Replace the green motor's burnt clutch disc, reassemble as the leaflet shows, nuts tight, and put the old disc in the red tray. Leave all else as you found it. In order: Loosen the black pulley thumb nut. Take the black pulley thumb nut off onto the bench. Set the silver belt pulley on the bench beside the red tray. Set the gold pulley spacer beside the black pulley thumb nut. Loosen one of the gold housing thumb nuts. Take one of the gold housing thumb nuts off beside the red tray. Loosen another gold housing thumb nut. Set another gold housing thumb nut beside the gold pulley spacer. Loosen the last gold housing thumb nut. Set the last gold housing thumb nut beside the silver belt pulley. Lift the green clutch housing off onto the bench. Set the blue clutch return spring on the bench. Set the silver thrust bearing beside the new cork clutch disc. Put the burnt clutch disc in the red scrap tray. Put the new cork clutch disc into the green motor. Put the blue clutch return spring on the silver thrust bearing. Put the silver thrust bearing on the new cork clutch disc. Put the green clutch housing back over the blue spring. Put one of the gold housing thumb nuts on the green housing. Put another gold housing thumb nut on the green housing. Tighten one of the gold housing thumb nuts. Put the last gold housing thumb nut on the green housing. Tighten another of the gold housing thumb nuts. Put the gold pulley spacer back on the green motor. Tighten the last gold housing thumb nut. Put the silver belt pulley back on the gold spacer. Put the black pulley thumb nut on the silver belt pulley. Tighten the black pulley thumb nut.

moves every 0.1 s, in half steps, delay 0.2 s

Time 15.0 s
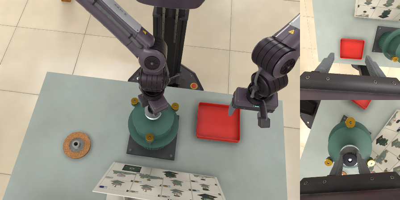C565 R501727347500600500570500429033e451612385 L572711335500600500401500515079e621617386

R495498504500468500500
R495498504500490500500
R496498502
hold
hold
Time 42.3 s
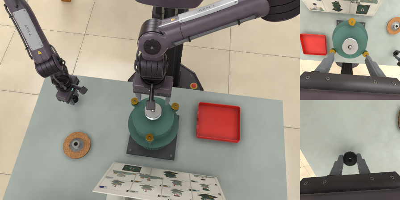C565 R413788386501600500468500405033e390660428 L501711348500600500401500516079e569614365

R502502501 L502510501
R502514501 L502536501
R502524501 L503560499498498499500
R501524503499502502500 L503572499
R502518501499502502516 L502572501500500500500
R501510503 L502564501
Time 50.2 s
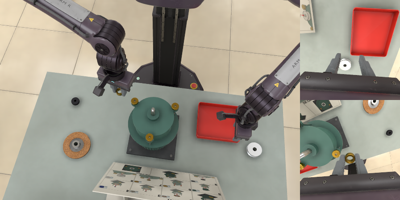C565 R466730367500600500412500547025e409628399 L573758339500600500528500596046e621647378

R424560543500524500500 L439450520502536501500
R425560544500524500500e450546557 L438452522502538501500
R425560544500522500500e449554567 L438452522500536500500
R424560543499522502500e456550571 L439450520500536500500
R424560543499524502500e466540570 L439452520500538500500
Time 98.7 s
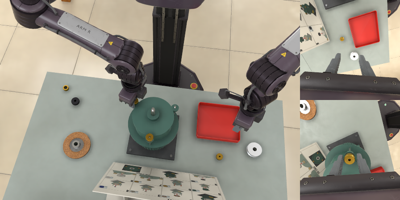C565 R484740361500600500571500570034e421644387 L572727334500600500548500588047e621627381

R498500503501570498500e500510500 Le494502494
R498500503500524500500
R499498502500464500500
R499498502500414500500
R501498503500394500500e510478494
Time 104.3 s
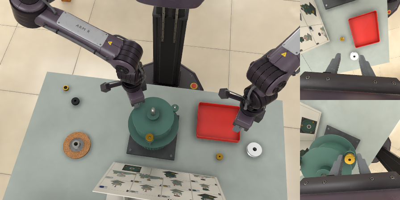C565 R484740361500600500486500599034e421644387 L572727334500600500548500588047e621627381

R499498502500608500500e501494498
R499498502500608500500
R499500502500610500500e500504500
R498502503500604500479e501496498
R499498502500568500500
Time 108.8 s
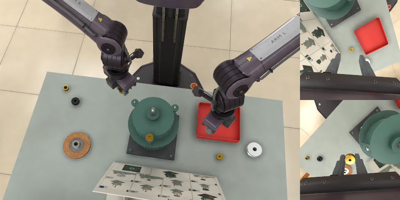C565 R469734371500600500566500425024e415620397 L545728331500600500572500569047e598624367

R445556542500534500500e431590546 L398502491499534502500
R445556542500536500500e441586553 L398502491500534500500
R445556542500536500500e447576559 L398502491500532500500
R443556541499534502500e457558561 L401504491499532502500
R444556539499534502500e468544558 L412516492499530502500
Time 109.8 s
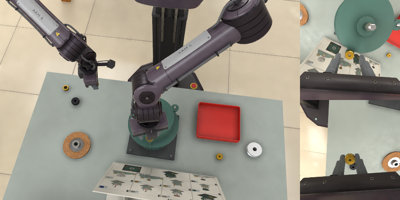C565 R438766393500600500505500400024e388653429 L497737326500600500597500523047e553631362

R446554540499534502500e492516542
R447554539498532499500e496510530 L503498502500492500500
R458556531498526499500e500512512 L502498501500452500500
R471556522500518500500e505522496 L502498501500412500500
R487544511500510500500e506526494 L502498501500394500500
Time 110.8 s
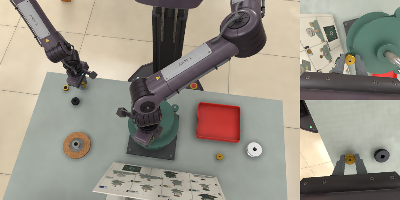C565 R421793405500600500468500405024e388663437 L497741326501600500526500597024e557642359

R503500502 L504498505499392502500e500512500
L503498506499390502500e496496500
L503498506499390502500
L503498506500392500500e493506500
L502498508500392500500e489496498
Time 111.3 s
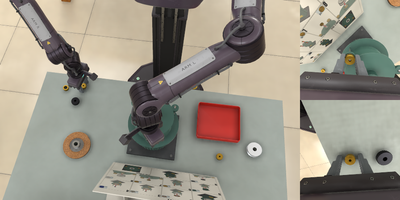C565 R421795405500600500467501405041e388663436 L497741326500600500429500570024e559646359

L502498508500390500500e490496501
L502498508500392500500e492502498
L502498508500392500500e492502498
L500498507500390500500e489500503
L500498507500392500500e491506499
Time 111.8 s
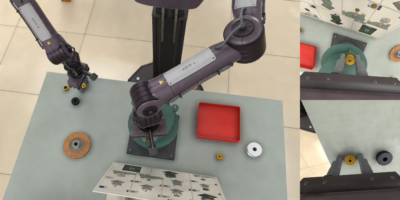C565 R421794405500600500467500405041e388663436 L497741325500600500403500474024e559645359

L500498507499392502500e496502500
Re502504497 L499498506499392502500e496498500
L499498506499392502500e494500499
L499498506499392502500e496504500
L499498506499390502500e496500500
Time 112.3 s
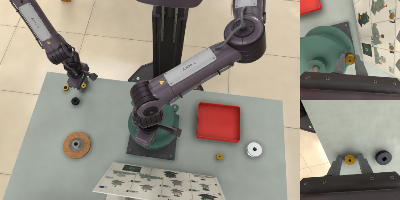C565 R421795405500600500467501405041e388663436 L498741326500600500474500403024e559645359

L497498505499392502500e494502499
L498498503499392502500e494500499
L498498503499398502515e494500499
L498498503499432502510
L499498502499470502500
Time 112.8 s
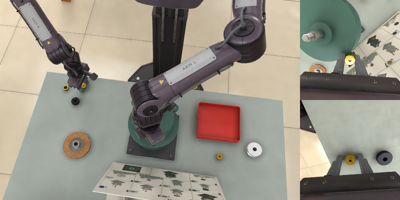C565 R421794405500600500467500405041e388663436 L498741326500600500570500429024e558645359

L499498502497490501500
hold
hold
hold
hold
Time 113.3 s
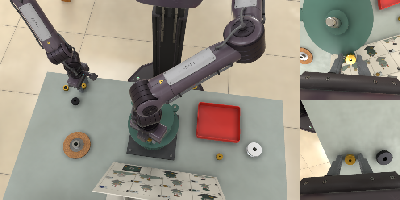C565 R420794405500600500467500405041e388663436 L497741326500600499585499447034e559645359

hold
hold
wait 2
R503498502 L505498503
hold
R504498500
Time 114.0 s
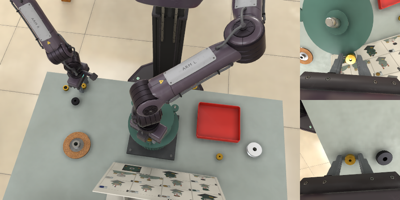C565 R421794405500600500467500405041e388663436 L497741326500600499585500447034e559645359

L503500502
hold
hold
R502462501 L503498502500546500500
R502426497499504502524 L503498502500592500500
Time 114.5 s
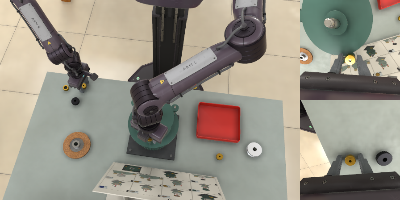C565 R421794405500600500467500405041e388663436 L497741326500600499585500447034e559645359

R505418480499516502500 L502496504500608500500e481468505
R509424466500528500500 L502498504500610500500
R508432458500536500500 L503498502500610500500
R509438457500538500500 L502498501500610500500
R510440455502536501500 L502500501500608500500
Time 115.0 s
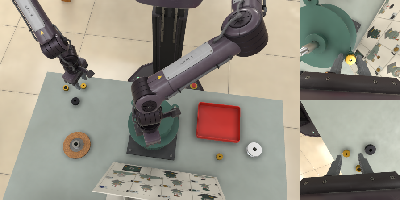C565 R422775398500600499450500413057e386656443 L498741326500600500504500400034e557638360

R510440455502536501500 L503498502500608500500
R509440457500536500500 L503498502500610500500e489494503
R508442458500536500500 L502498504498610499500e493506500
R509442457500538500500 L502498504498608499500e493506500
R512442456500538500500 L503498502500608500500e493506500
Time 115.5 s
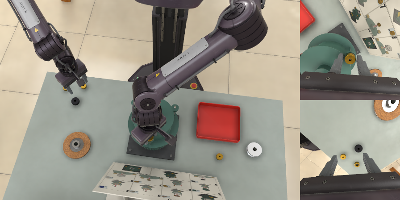C565 R424758386500600500423500436065e386653439 L497741326500600500415500447034e554634361

R509440457500536500500 L502498501500610500500e495500501
R509442457502536501500 L503500502500610500500e495502501
R509440457500536500500e509482461 L502498504500610500500e496506500
R511440458500536500500 L503498502500608500500e496506500
R509440457500536500500e513474459 L503498502500610500500e495500501
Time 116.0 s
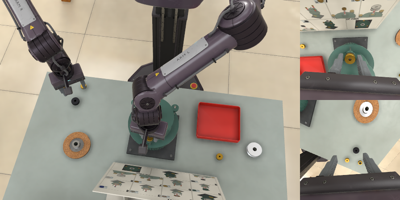C565 R426743373501600500406500466065e387649431 L497741326500600500412501547034e554634361

R509442457500536500500e515466458 L502498504500610500500e492500502
R509442457499536502500e518458457 L502498501500608500500e495502501
R510442459502536501500e520454458 L502498501500608500500e496508500
R509446461500534500500e522454462 L503498502500610500500e496508500
R509452466500530500500e521458468 L503498502500610500500e490504501
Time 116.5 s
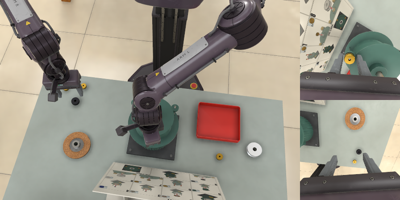C565 R428727361500600500400500501065e391639422 L497741326500600500496500600034e554634361

R507470481500516500500e515474479 L502498504500610500500e489500503
L501498503500610500500
L501498503500608500500
R501498503499500502500 L502498504500602500479
L502498504500570500500
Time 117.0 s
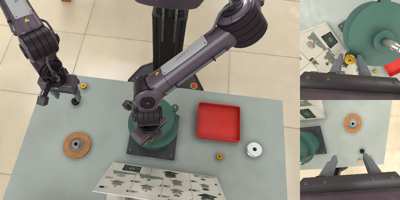C565 R429720356500600500401500515065e393633418 L497741326500600500585500553034e552630362

R503498502500500500500 L504498500500524500500
L504500500500464500500
L503500502500414500500
L503498502500392500500
L503498502499390502500
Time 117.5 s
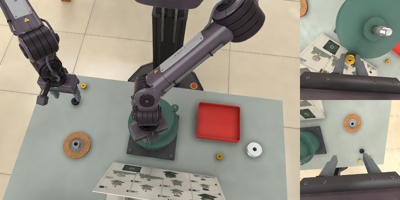C565 R428720356500600500401500515065e394633418 L497740326500600500584500554024e552630362

L503498502499390502500
L503498502500390500500
L505498503500390500500
L504498505499390502500
L504498505499392502500
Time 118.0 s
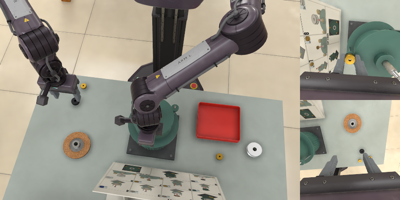C565 R428720356500600500401500515065e393633418 L497740326500600500495500600024e556639360

L504498505500392500500
L504498505500390500500e497520498
L504498505500390500500
L504498505500390500500e493506500
L503498506500392500500e490496501
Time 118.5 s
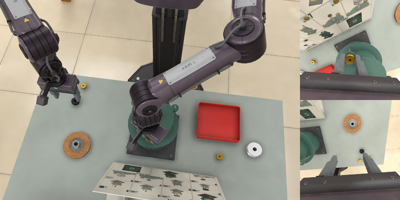C565 R428720356500600500401500515065e393633418 L497740326500600500407500536024e559645359

L503498506500392500500e492502498
L503498506500390500500e493504500
L503498506500390500500e491500499
L501498505500392500500e491506499
L501498505498392499500e491502499
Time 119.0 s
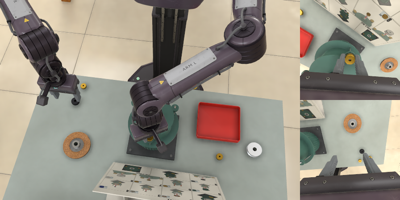C565 R428720356500600500401500515065e393633418 L497740326500600500416500445024e559645359

L501498505498390499500e488498500
L501498505500390500500e491502499
L501498505499392502500e496502500
L502498504499392502500e492500502
Re504506493 L501498503500390500500e492504502
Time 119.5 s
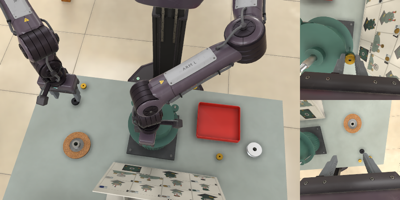C565 R428720356500600500401500515065e393633418 L498740326500600500505500400024e559645359

L501498503500390500500e490504501
L501498503500398500514e493506500
Re507492492 L501498503500432500510
hold
L501498503498536499500e486486501
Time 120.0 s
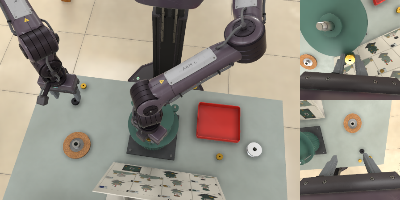C565 R428720356500600500401500515065e393634418 L497740326500600500583500445024e559645359

L501498503498586499500
L502500504500606500500
L503500502500610500500
L504498500500610500500e483470506
L503496502500608500500
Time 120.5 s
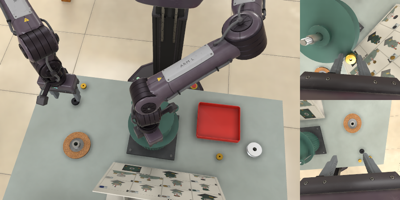C565 R428720356500600500401500515065e394633418 L497741326500600500524500403034e557640360

L502496504500610500500
L503498502500610500500
L503498502500608500500e489496503
L503498502500608500500e496508500
L503500502500610500500e496508500
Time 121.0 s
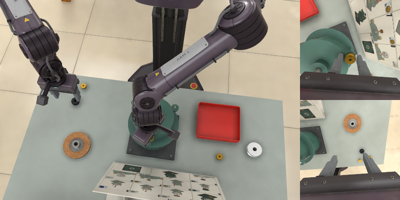C565 R428720356500600500401500515065e394633418 L497740326500600500428500430034e554633361

R503498502 L503500502500610500500e495500501
L502498504500610500500e495500501
L502498504500608500500e496508500
L502498501500608500500e496508500
L504498500500610500500e495500501
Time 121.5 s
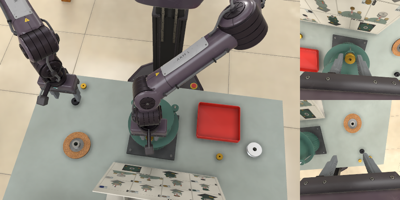C565 R428720356500600500401500515065e394633418 L497740326500600500404500527034e554633361

L503498502500610500500e495500501
L502498504500608500500e493506500
L501498503500608500500e496508500
L503500502500610500500e496508500
L503500502500610500500e496508500
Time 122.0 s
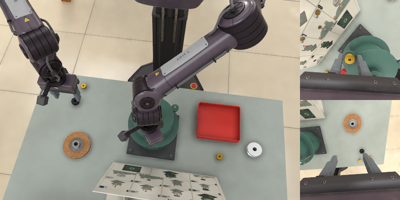C565 R428720356500600500401500515065e394633418 L497740326500600500475500597034e554633361

L503498502500604500479
L503498502500574500500e495500501
L501498503500542500500e498510499
L503500502500518500500
hold
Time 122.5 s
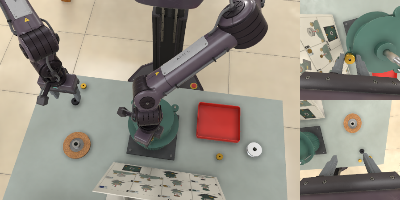C565 R428720356500600500401500515065e394633418 L497740326500600500551500586025e554633361

hold
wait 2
L502500504500454500500
L502500504500406500500
L502500504499392502500
L502500504499390502500
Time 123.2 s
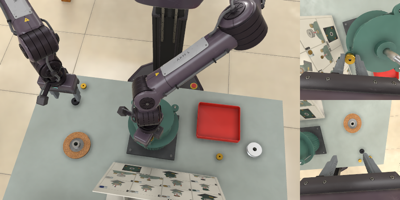C565 R428720356500600500401500515065e394633418 L497740326501600500531500595024e555636360

L502500504499390502500
L502500504499390502500
L504500505499390502500
L504498505499390502500e501516498
Re502504492 L504500505500390500500e494500503
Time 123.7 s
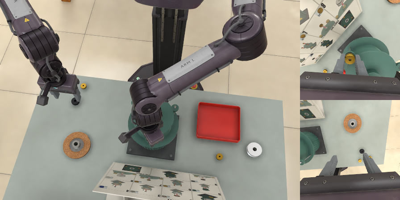C565 R428720356500600500401500515065e394633418 L497740326500600499426501567024e559644359

L502500504500392500500e488504500
L502500504500392500500e494506499
Re504496493 L502500504499390502500e495500501
L502500504499390502500e496504500
L502500504499390502500e496506500
